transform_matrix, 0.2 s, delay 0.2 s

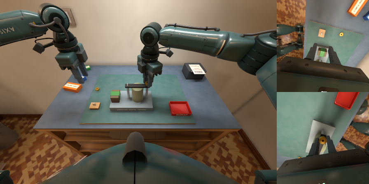R 482 -54 165, 0 0 -100, -86 -51 0, 24. L 468 225 215, 0 0 -100, 100 -2 0, 38. Base. Head -1 46. Camera 110 -2 492, 69 -2 -72, -2 -100 0
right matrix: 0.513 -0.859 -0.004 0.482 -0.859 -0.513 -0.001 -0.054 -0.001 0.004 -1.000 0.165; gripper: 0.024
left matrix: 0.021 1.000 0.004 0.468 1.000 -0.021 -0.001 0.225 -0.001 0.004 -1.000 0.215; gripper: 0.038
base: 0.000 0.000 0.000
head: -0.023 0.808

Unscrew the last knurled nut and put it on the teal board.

right matrix: 0.994 -0.111 -0.002 0.483 -0.111 -0.994 -0.004 -0.054 -0.002 0.004 -1.000 0.165; gripper: 0.000
